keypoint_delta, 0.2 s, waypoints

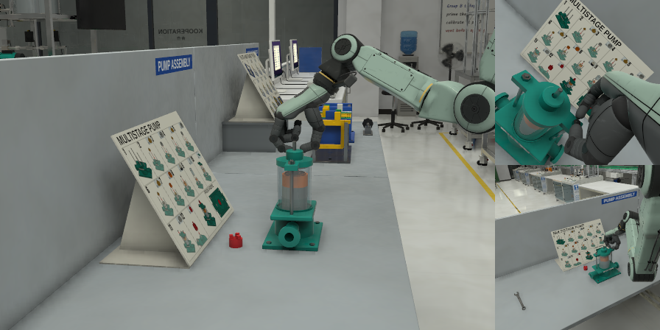R 109 266 1438, 0 100 0, -100 0 0, 5, tips 23 39 128, 24 72 131, 8 53 85, -13 50 75. Base. Camera 448, 0 20 98, 100 1 0

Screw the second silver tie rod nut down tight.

R500500500495499500504499500t490501500i508499500m500500499r500500500 B500500500
